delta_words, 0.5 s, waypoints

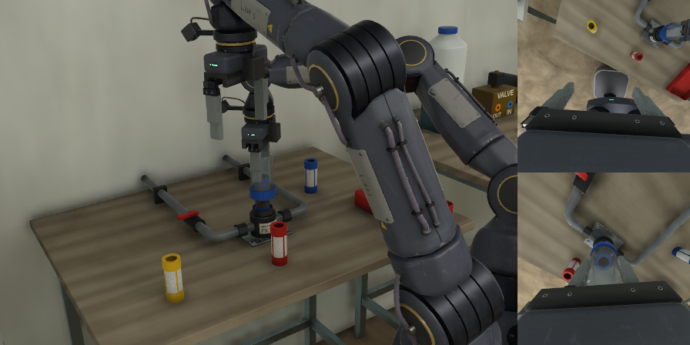R -14 503 1204, 0 100 0, 29 0 96, 51. L -42 295 926, 0 100 0, 59 0 81, 110. Base. Camera 663, -1 39 92, 100 4 0

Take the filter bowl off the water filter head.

R right 34 up 67 near 3 cw 7 close 10 L right 0 B500500500
